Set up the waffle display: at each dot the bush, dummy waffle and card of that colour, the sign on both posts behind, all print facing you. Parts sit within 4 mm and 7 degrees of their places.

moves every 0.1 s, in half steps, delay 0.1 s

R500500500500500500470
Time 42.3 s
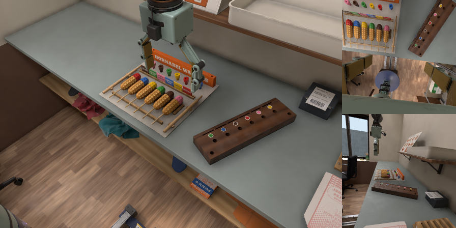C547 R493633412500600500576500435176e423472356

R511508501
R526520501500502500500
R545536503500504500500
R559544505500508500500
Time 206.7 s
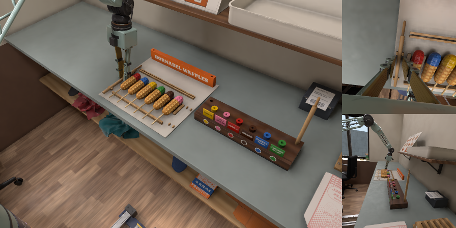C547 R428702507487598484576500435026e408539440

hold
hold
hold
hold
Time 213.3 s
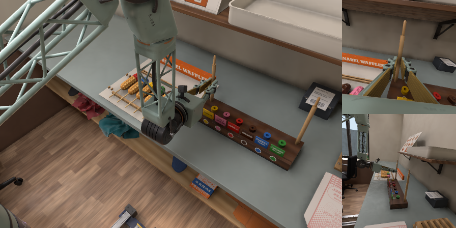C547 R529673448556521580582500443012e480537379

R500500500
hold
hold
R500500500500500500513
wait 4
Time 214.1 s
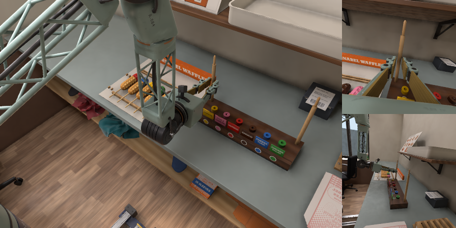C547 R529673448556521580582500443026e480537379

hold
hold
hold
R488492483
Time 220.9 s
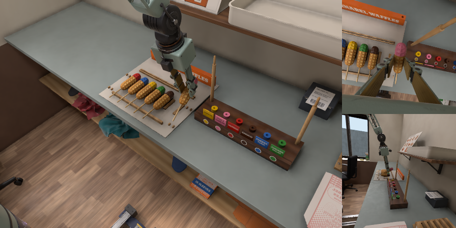C547 R507671442524595520581491442037e438492379

R539460478527494475500
R540458479529494476500
R542460480530496477500
R540458479531496479500
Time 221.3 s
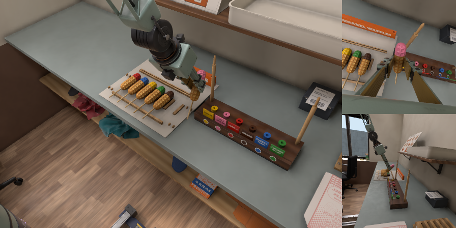C547 R515662437540583540582487444037e440487369

R540460479531496479500
R543462478533496480500
R545466479535498481500
R548472476537498482500
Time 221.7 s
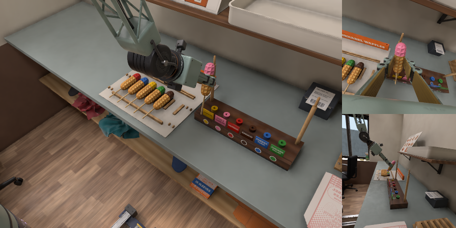C547 R524653433550564558581488443037e448489360

R551480475537498482500
R554496472538498484500
R554510472540498485500
R548530476536498488500
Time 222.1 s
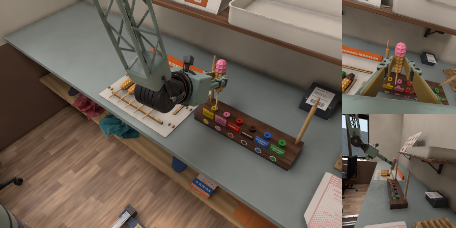C547 R534650427555542572581494442037e466502354

R538546480531498490500
R524548487520500494500
R511540494510500498500
R502524501
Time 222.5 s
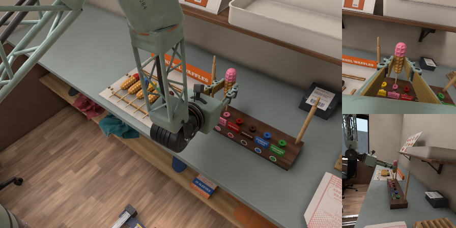C547 R540658423556525579582500442037e482521352

R502510501
hold
hold
R500506500500500500500
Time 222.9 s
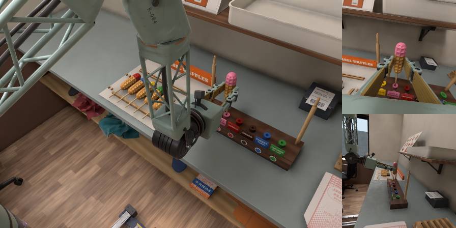C547 R541660423556525579581500442037e483521353

R500512500
R502514501
R500510500
R500508500
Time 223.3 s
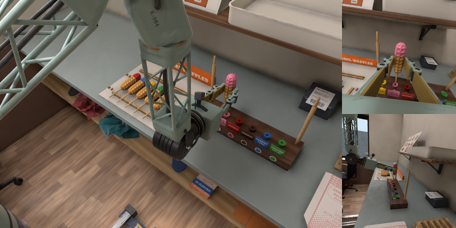C547 R541662424556524579581500442037e484524353

R500508500
R500506500
hold
hold
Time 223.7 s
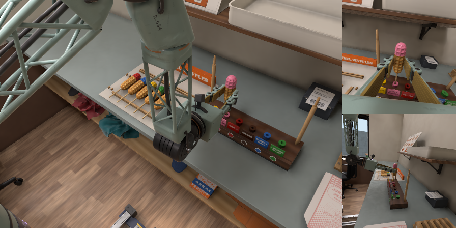C547 R541664424556524579581500442037e485525354

hold
R500510500
R500522500
R500530500
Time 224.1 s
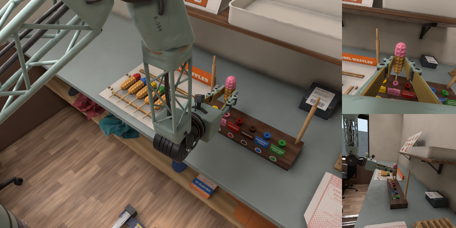C547 R541666424556525579581500442037e486527354

R500532500
R501530498
R501526498
R500516500
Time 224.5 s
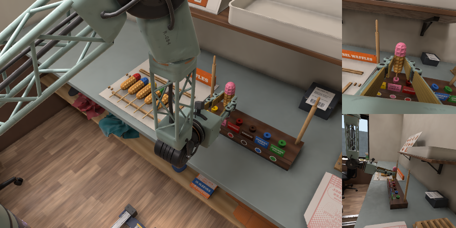C547 R541672423556524579581500442037e489532355

R500510500
R500506500
hold
hold
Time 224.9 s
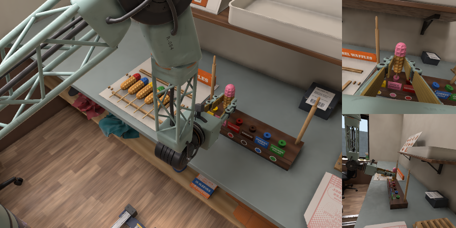C547 R541674423556524579581500442037e490535355

R500500500
hold
hold
R500500500500500500510
R500500500500500500509
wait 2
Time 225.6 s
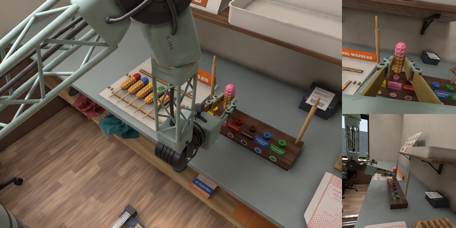C547 R541674423556525579581500442047e490535355

hold
hold
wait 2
R488492483
R476482467500500500495
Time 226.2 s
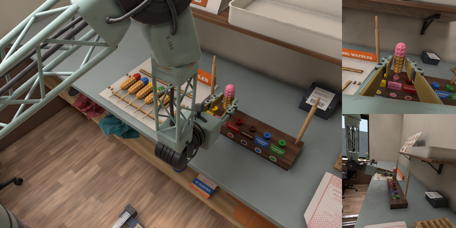C547 R540673422556525579581500442046e490534355

R464476457496502505500
R457478465488500508500
R448486489478498510500
R448498514469498515500
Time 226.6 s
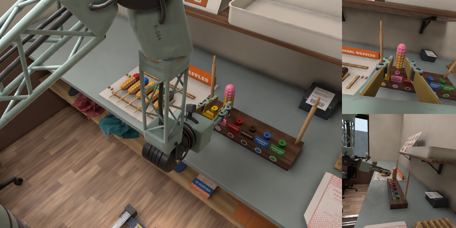C547 R531669415556533576581499441041e484523351

R450508532464498517500
R454508534462498516500
R457510537462498516500
R456510539462500516500
